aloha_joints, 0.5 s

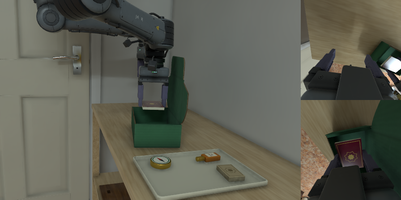R joints 14 0 -32 72 -50 -80 5, 401 -16 103, 0 0 -100, 97 -26 0, 69. L joints 4 0 -5 92 -1 -96 5, 454 211 169, 0 0 -100, 0 -100 0, 94. Torso joints 668. Camera 82 -801 283, 36 91 -20, 93 -36 5
[0.063, -0.006, -0.081, 1.604, -0.010, -1.668, 0.091, 1.00, 0.243, 0.001, -0.559, 1.251, -0.867, -1.398, 0.094, 0.74, 0.668]

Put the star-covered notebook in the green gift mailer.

[0.064, -0.006, -0.080, 1.604, -0.010, -1.668, 0.091, 1.00, 0.291, 0.031, -0.675, 1.135, -0.760, -1.267, 0.075, 0.67, 0.668]
